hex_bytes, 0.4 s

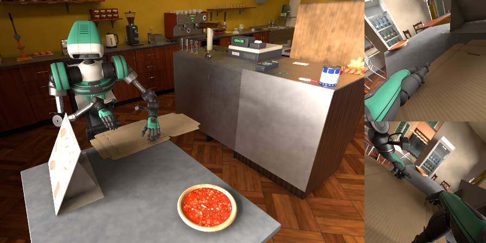R -461 691 1287, 25 90 -34, 53 -43 -74, 96, tips 15 -12 123, 21 106 124, 4 106 125, -12 107 122, -28 104 102. L -232 751 1238, -22 95 -21, -28 14 95, 0, tips 64 -96 80, 23 -80 105, 5 -84 110, -13 -78 105, -32 -69 91. Base. Camera 1532, -1 46 89, 100 3 0

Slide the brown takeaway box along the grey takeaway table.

8008008008008008000008008008008008008008008008008008008008008008007D56C6812800800800FFF800800800800800800800800800800800800800800800800800800
